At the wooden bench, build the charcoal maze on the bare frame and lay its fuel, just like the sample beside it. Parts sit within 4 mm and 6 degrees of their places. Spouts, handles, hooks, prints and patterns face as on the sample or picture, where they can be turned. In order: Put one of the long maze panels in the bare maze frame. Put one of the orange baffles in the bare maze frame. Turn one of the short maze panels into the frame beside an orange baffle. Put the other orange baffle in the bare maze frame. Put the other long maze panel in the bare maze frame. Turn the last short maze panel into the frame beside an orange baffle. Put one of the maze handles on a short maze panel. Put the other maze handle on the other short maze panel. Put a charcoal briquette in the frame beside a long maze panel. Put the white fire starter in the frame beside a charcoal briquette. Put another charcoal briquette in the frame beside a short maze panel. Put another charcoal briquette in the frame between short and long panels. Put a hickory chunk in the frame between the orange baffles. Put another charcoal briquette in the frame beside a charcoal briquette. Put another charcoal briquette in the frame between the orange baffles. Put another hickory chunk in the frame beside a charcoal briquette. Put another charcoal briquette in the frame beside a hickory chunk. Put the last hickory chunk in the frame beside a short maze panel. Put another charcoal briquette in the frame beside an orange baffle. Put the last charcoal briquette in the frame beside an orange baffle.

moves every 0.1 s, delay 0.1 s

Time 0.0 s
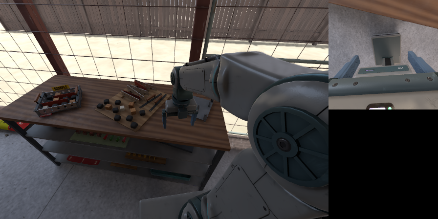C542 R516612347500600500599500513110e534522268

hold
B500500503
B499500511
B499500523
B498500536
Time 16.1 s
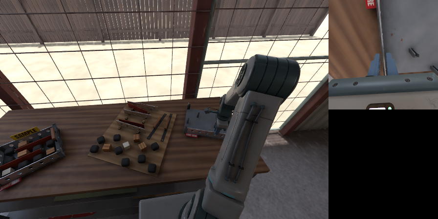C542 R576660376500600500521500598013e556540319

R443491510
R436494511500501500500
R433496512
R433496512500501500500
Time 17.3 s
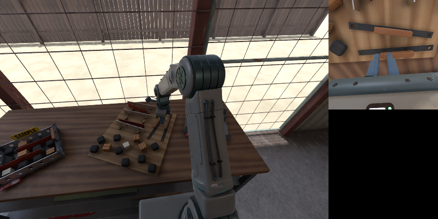C542 R495654391501600500526499596016e521541326

R433497512
R436498511500501500500
R440500510
R449503509
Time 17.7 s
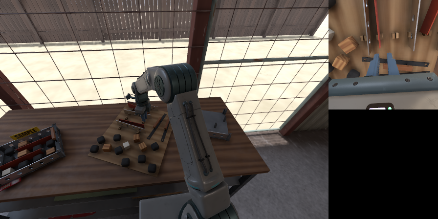C542 R467653396501600500528500596016e507549331

R463506507
R478506504
R491503501501501501500
hold
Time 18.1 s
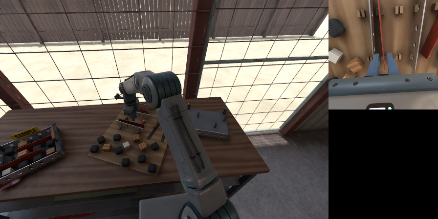C542 R453655398501600500528499596016e498557334

hold
hold
hold
R500510500
R500520500
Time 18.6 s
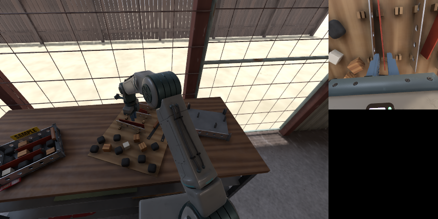C542 R453655398500600501528499596016e497557334

R500523500
R500520500
R501516500
R501513500
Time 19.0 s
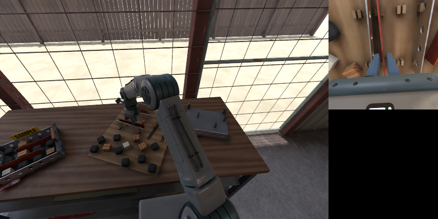C542 R452664399500600501528499596016e496560337

hold
R500501499
hold
R500500500500500500484
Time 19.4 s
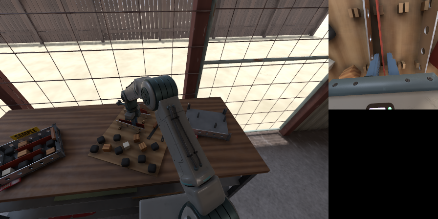C542 R453667398500600501528499596016e495562338

hold
hold
hold
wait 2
R500487500
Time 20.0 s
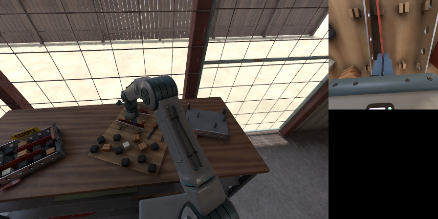C542 R453667398500600501528499596002e496562338

R502475500
R511468500
R524470500
R540475501499499500500e522478489
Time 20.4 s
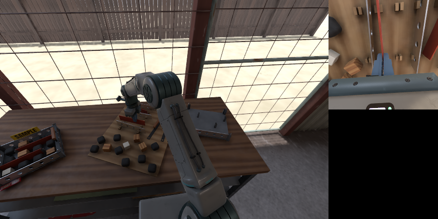C542 R456657398500600501528499596002e498557335

R553481500
R561489500500499500500
R564494501500499500500
R564497500500499500500
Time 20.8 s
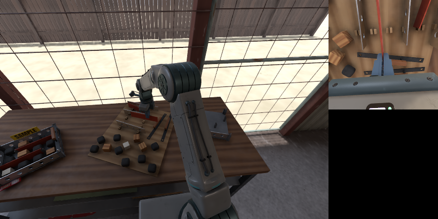C542 R478650398500600501527499596002e509548331

R564498500500499500500
R564497500500499500500
R564497501500499500500
R564498500500499500500
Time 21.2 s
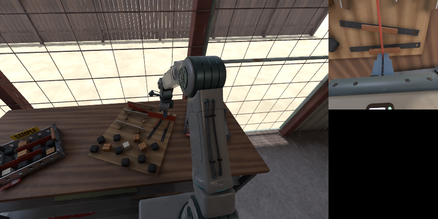C542 R506649398500600501525500597002e523543328

R565498500500498500500
R565498500
R564499500
R564499500500499499500
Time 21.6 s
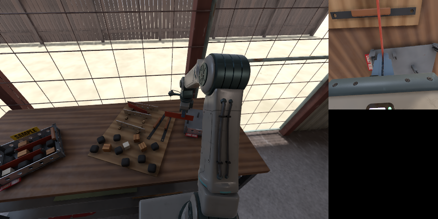C542 R533649398500600500523500597002e535541326

R563499500
R559501500500499500500
R553503500
R540506500
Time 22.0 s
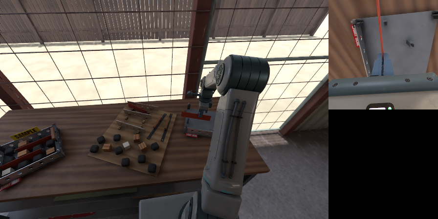C542 R559649398500600500522500598002e546542326

R526509500
R512507500
hold
hold
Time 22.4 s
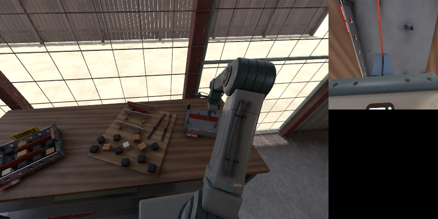C542 R569652398500600500522500598002e552544327

R499499500
hold
hold
R500504500
R500509500
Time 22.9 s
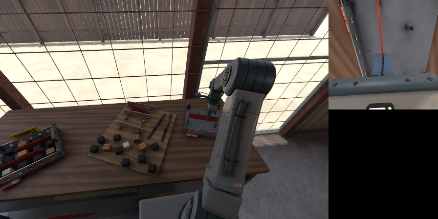C542 R569652398500600500522500598002e552544327

R500511500
R500511500
R500512500
R500515500
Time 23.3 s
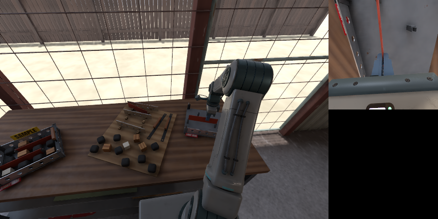C542 R569657398500600500522500598002e553546329

R499517500
R499516500
R500512500
R500509500
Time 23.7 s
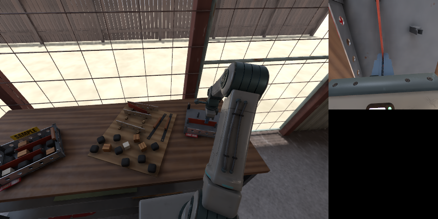C542 R569664398500600500522500598002e554549332

R500504500
hold
hold
R500501500500500500511
hold
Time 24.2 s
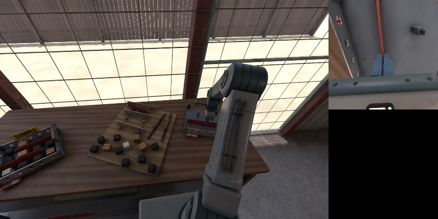C542 R569666398500600500522500598002e554550333

hold
hold
R500498499
R500488499
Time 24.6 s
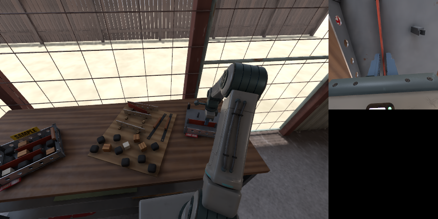C542 R569666398500600500522500598013e554550333

R498476500
R488469500
R475471498500500500503
R458478496500501500500
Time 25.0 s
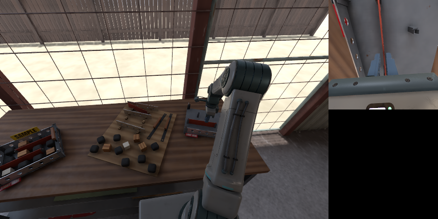C542 R567658398500600500522500598013e552546330

R444485495500502500500
R436492494500503500500
R433498494500503500500e467494496
R433501494499503500500
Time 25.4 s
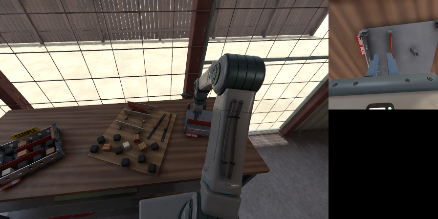C542 R545651396501600501524499597016e542540325

R433501494499503500500
R433501494500503500500
R433501493
R433502493500502500500
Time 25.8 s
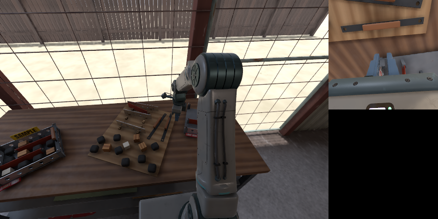C542 R516651394501600500529499596016e528540325

R433502494500503501500
R433502495500503501500
R433502494500503500500
R436503494500503500500
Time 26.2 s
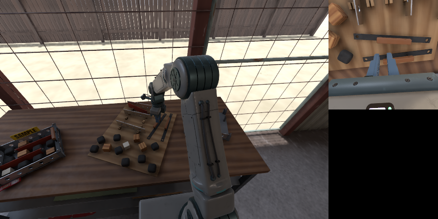C542 R488652391500600501532499595016e515542326

R442505494
R455507496500501500500
R469508497500501500500
R484506499
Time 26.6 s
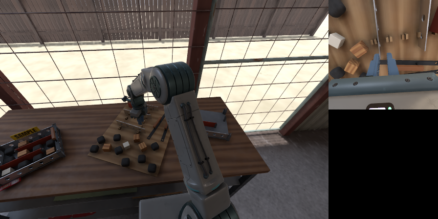C542 R463654389501600500535499594016e503547327

R495502500
hold
hold
R501510500
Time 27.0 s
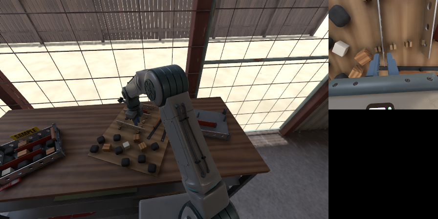C542 R459655389501600501536499593016e500549328

R501520500
R501523500
R500519500
R500515499
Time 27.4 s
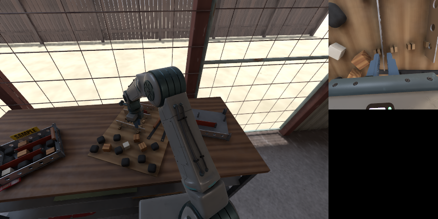C542 R459662389501600500536499593016e500552330

R500512500
R500507500
hold
hold
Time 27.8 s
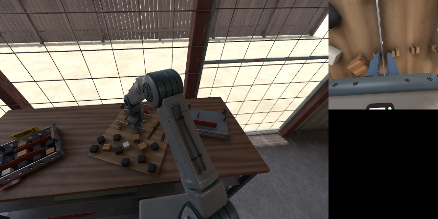C542 R459667389501600500536499593016e498554332

R501500500500500500484
R501500500
hold
hold
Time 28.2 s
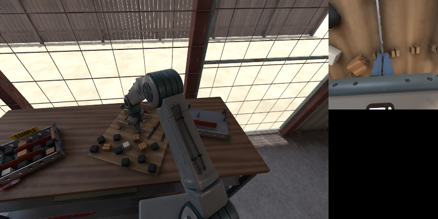C542 R459667389501600500536499593002e498554332

hold
hold
R500487500
R502474500
R511467502500503501500
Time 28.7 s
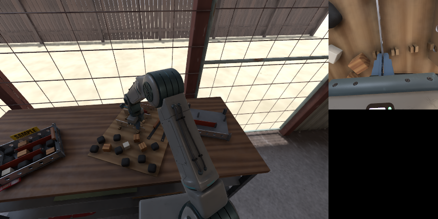C542 R460664388501600500536499593002e499553331

R523469504500508501500
R534475506500515500500
R540482506500522500500
R543489506500525500500
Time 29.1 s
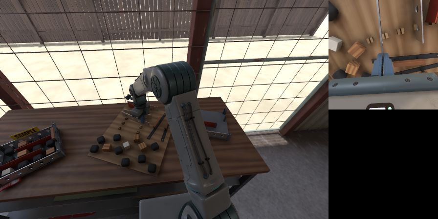C542 R470652390501600500550499586002e505546327

R545493506500526500500
R545495507500526500500
R544496507500525500500
R545496507500525500500
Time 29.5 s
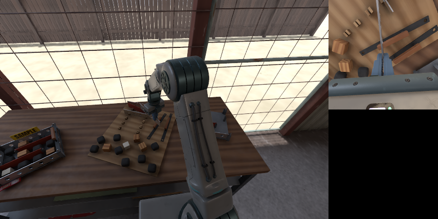C542 R489649393501600500579499561002e511542324

R545496506501526500500
R545497506501526500500
R545497507500525500500
R545497508500525500500e508500502
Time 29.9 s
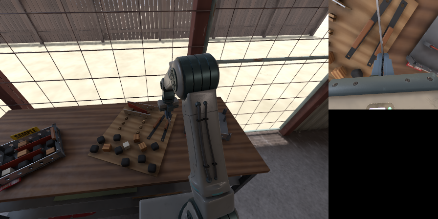C542 R508648395501600500596499527002e517540324

R545498507500526500500
R544499506501525500500
R543500506501522500500
R536504505500515500500
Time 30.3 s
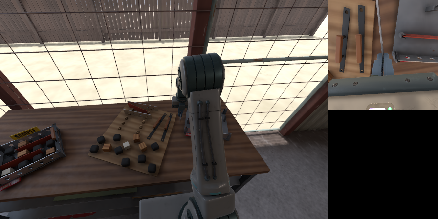C542 R528648398500600500599500490002e521541325

R526506504500508500500
R514504502
R505500501
hold
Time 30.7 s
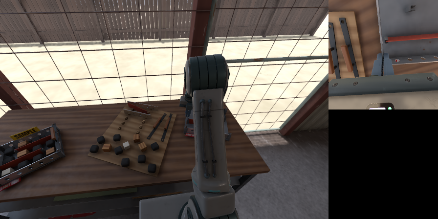C542 R537649399500600500598500479002e525542327

hold
hold
hold
R500508499500501500500
R500515499
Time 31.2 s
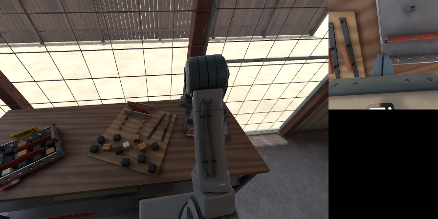C542 R537649400500600500598500479002e525542328

R500516500
R500513500
R500513499
R500515500
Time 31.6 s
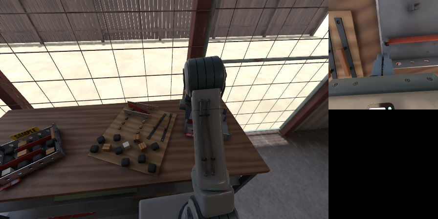C542 R537656399500600500598500478002e525545331

R500517500
R500518500
R500515500501500500500
R500510500
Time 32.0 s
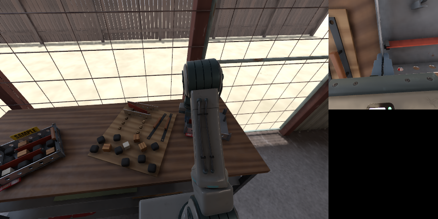C542 R537663399500600500598500478002e525548334

hold
R500501500
hold
hold
R500500500
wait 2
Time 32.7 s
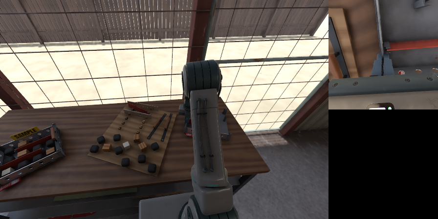C542 R537665399500600500598500478002e525549335

hold
R500500500500500500511
hold
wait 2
R500495500
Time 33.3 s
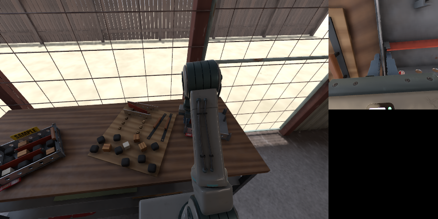C542 R537666399500600500598500478013e525549335

R500483500
R497472501500499500500
R489467504500498500500
R477471510500494500503
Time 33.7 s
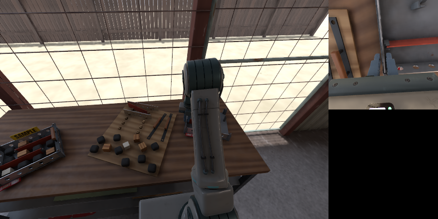C542 R536659400500600500598500479013e525546332

R462479516500485500500
R452487519500478500500
R448495521500474500500
R447500521500473500500
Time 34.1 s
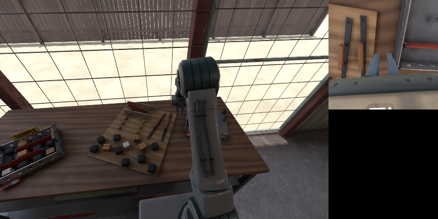C542 R522649406500600500600500498016e520545331

R446502522500472500500
R446502522500472500500
R446503522500473500500
R447504522501473500500
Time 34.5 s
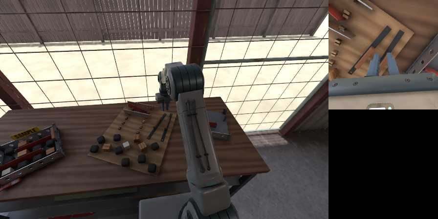C542 R499650415501600500592499538016e513553337

R447504522501473500500
R447504521500473501500
R448505521500474501500
R454507520501478500500
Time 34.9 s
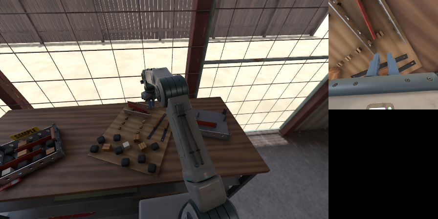C542 R476651424501600500570499572016e505567346

R464509515501487500500
R476509510500494500500
hold
R498501502
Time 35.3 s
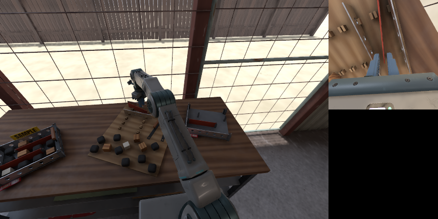C542 R460655431501600500552499585016e496586352

R500499500501500501500
hold
hold
R500509500
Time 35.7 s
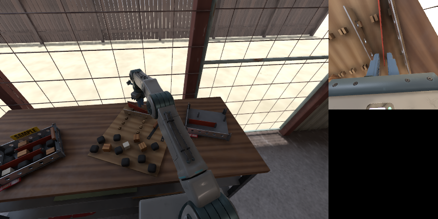C542 R460655431501600501552499586016e496586352

R500519500
R500523500
R500520500
R500515500
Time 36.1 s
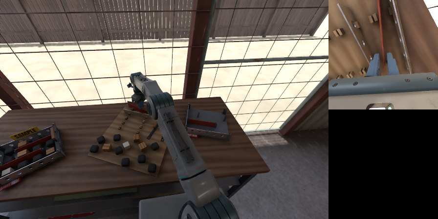C542 R460661431501600501552499586016e496589352

R501512500
R501507500
hold
hold
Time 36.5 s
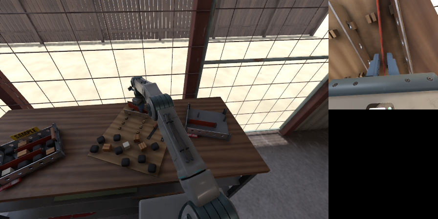C542 R460667431501600501552499586016e496590353

R500499500500500500484
hold
hold
hold
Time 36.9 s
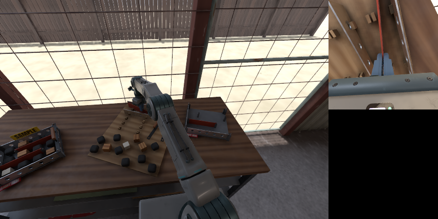C542 R460667431501600501552499586002e496590353

hold
hold
R500487500
R502474500
R512467498
